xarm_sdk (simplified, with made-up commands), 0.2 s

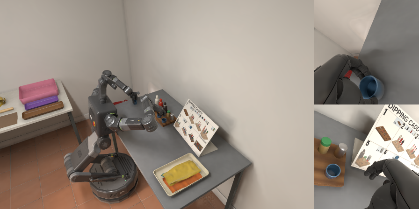R 460 -222 160, 0 0 -100, 91 -42 0, 74, tips 15 2 125, 24 91 126, 6 92 126, -10 40 66, -21 39 59. L 448 272 33, 0 -1 -100, -71 -70 1, 41, tips 15 -18 124, 24 -74 125, 6 -73 125, -10 -41 58, -21 -41 53. Base. Camera -231 -1437 1281, 40 71 -58, 86 -50 -2
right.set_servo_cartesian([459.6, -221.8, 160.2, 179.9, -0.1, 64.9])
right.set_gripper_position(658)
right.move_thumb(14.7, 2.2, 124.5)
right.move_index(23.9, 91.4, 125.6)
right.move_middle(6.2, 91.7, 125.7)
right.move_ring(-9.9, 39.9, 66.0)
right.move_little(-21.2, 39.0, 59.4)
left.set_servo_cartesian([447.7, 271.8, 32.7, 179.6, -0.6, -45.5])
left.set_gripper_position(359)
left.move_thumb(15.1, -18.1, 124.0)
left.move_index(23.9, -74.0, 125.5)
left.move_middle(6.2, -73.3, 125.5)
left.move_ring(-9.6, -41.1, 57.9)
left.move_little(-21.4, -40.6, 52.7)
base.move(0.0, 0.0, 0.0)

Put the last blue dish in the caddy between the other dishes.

right.set_servo_cartesian([443.3, -267.2, 175.1, 180.0, -0.1, 71.9])
right.set_gripper_position(686)
right.move_thumb(14.7, 0.2, 124.5)
right.move_index(23.9, 92.9, 125.6)
right.move_middle(6.2, 93.1, 125.7)
right.move_ring(-9.9, 40.0, 65.7)
right.move_little(-21.0, 39.6, 58.6)
left.set_servo_cartesian([447.8, 272.4, 35.7, 179.6, -0.6, -45.4])
left.set_gripper_position(228)
left.move_thumb(16.0, -36.6, 120.1)
left.move_index(22.6, -63.4, 123.4)
left.move_middle(6.2, -63.7, 123.0)
left.move_ring(-9.6, -41.4, 57.3)
left.move_little(-21.4, -41.5, 51.2)
base.move(-0.1, -0.2, 0.0)
